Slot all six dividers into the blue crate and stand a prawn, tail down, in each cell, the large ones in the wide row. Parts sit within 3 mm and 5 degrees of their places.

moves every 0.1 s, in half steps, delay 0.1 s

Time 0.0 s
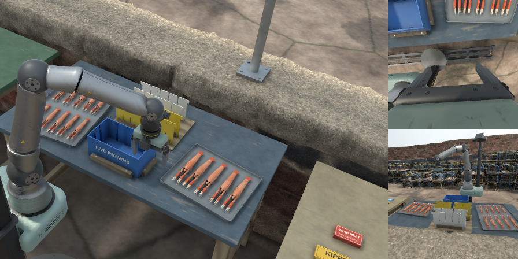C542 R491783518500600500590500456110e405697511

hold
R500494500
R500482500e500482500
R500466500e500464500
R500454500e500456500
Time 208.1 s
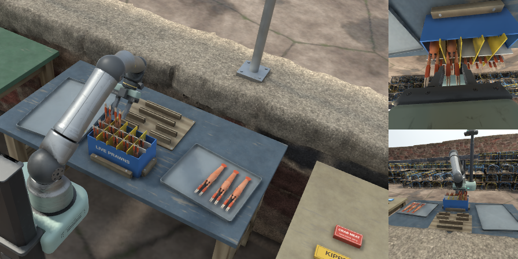C542 R450807600471578444590501456043e452716556

hold
R503478508
R509452517
R513432521
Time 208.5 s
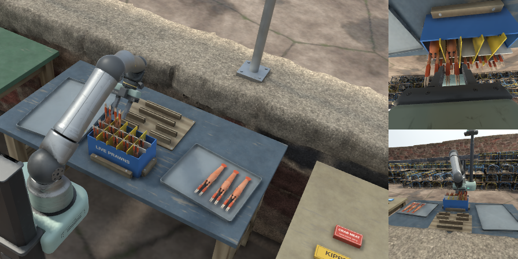C542 R450805600471577444590501456043e452716556

R522428518501502499500
R544450498508502494500
R567478476517502491500
R578504462524502487500
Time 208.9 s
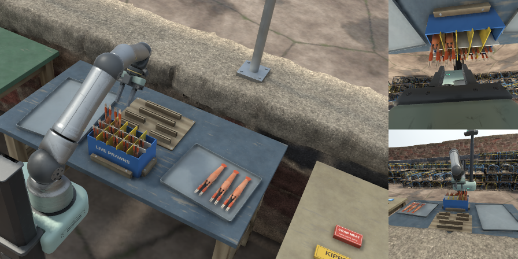C542 R456792603472580446589501455043e451712553

R581520456531502482500
R578528453532502481500
R578532453534504482500
R577536455534504482500
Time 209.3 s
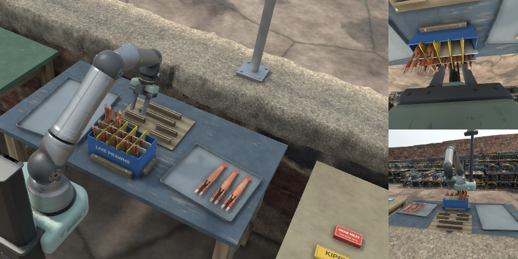C542 R474795594482592465588500453043e453701539

R576536453534502482500
R574536455534502482500e512476439
R576538456534504482500e516482440
R574538455534504482500
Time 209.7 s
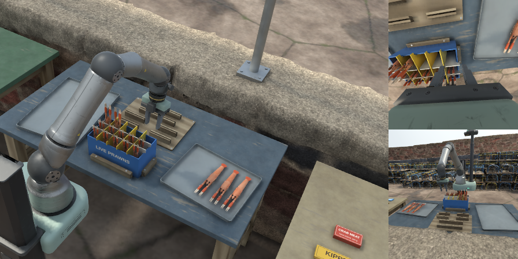C542 R490803584494599490587501451043e455694525

R573538453534502482500
R573540453534502482500
R574540455534502482500
R571540455532502481500
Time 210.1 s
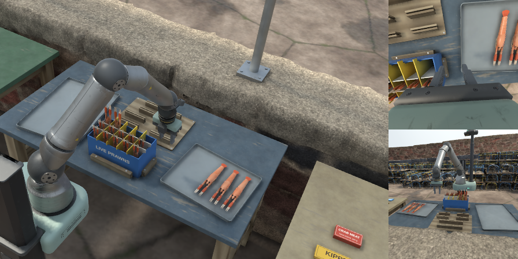C542 R507812573507599516587502450043e460693513

R571540455532502481500
R571542455534502482500
R571542452534502482500
R570542453532504481500
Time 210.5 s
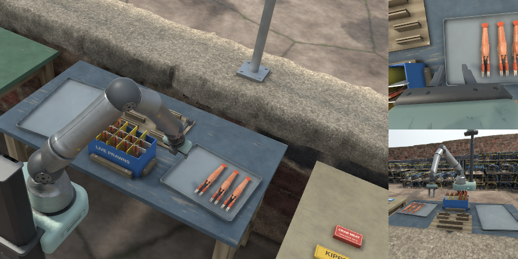C542 R523821563520590539586503449043e473699496

R568544455531504480500
R567544456531506477500
R566546455528508477500
R553544462521506484500
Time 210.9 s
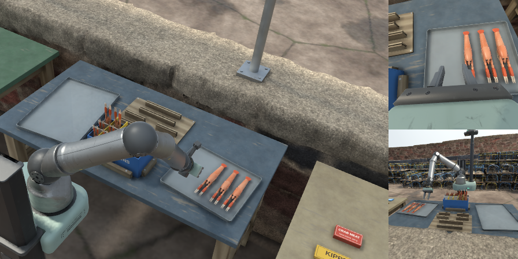C542 R538831553534574558585502447043e487718469

R538540472513504490500
R521528484
R507516496501500499500
R500508500
